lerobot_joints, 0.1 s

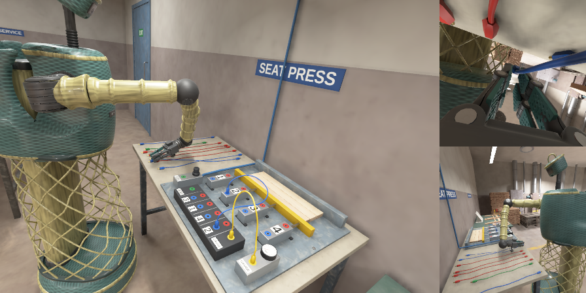R joints 98 -13 44 94 -29 -97 35, 387 94 63, -70 -65 -30, 68 -73 0, 14. Torso joints 716. Base. Camera 688 -1067 649, 6 92 -38, 99 -1 12
{"j1.pos": 98.2, "j2.pos": -13.1, "j3.pos": 43.5, "j4.pos": 94.1, "j5.pos": -28.5, "j6.pos": -96.7, "j7.pos": 34.5, "grip.pos": 12, "t1.pos": 716.2, "forward.pos": 0.0, "left.pos": 0.0, "turn_left.pos": 0.0}

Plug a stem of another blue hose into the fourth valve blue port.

{"j1.pos": 102.8, "j2.pos": -11.2, "j3.pos": 46.1, "j4.pos": 97.9, "j5.pos": -27.9, "j6.pos": -95.0, "j7.pos": 35.6, "grip.pos": 0, "t1.pos": 716.8, "forward.pos": 0.0, "left.pos": 0.0, "turn_left.pos": 0.0}
